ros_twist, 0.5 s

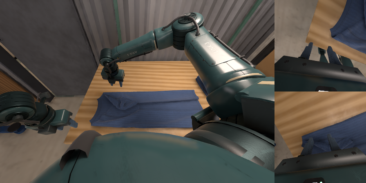R 530 -99 915, 23 -9 -97, -54 -84 -5, 48. L 371 172 913, 13 -5 -99, -27 -96 1, 50. Base. Head -26 49. Camera 100 -34 1318, 60 -29 -75, -43 -90 0

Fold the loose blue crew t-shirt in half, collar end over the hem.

right_twist: {linear: {x: 0.056, y: 0.096, z: -0.076}, angular: {x: -0.03, y: 0.19, z: 0.15}}
right_gripper: {position: 0.048}
left_twist: {linear: {x: 0.023, y: -0.128, z: -0.074}, angular: {x: 0.02, y: -0.01, z: -0.22}}
left_gripper: {position: 0.050}
cmd_vel: {linear: {x: 0.000, y: 0.000}, angular: {z: 0.000}}
head: {pan: 0.00, tilt: 0.00}
